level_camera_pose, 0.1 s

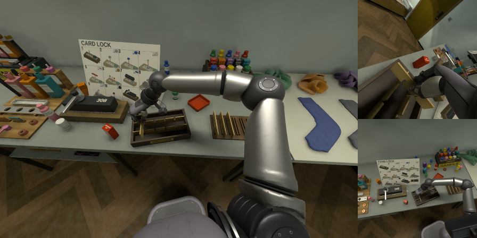R -158 416 316, 0 100 0, -98 0 -18, 0, tips 13 35 104, 18 46 105, 6 45 105, -8 32 49. Base. Head -13 52. Camera 493, 0 78 62, 100 0 0
R460604329500600500402500482000t500500500i500500500m500500500r500500500 B500500500 E500500

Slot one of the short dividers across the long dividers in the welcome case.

R461605329496600498402495478000t503526485i498485493m498488493
